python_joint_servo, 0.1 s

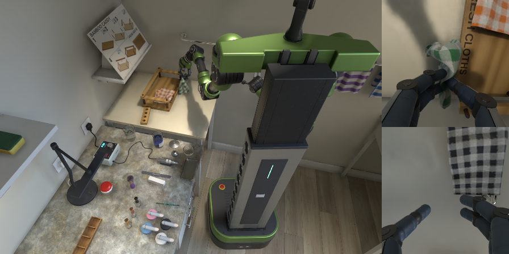R joints -47 -6 127 -38 -95 50, 502 -53 245, 96 -26 -11, 11 -3 99, 45, tips 0 -32 145, 12 31 147, -12 30 147. L joints 11 33 75 -38 -85 -121, 668 413 125, 2 6 -100, 27 96 6, 0, tips 0 7 146, 12 -6 147, -12 -6 148. Torso joints 632. Base. Camera -855 403 1219, 68 -2 -73, -2 -100 0
right.servo_j([-0.813, -0.111, 2.218, -0.663, -1.660, 0.864])
right.gripper.move(0.045)
right.move_thumb(0.000, -0.032, 0.145)
right.move_index(0.012, 0.031, 0.147)
right.move_middle(-0.012, 0.030, 0.147)
left.servo_j([0.193, 0.572, 1.302, -0.666, -1.488, -2.112])
left.gripper.move(0.000)
left.move_thumb(0.000, 0.007, 0.146)
left.move_index(0.012, -0.006, 0.147)
left.move_middle(-0.012, -0.006, 0.148)
torso.move(0.632)
base.move(0.000, 0.000, 0.000)

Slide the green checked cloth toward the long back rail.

right.gripper.move(0.046)
right.move_thumb(0.000, -0.031, 0.145)
right.move_index(0.012, 0.030, 0.147)
right.move_middle(-0.012, 0.031, 0.147)
left.servo_j([0.228, 0.605, 1.244, -0.648, -1.451, -2.124])
left.move_thumb(0.000, -0.011, 0.137)
left.move_index(0.012, 0.007, 0.141)
left.move_middle(-0.012, 0.011, 0.140)
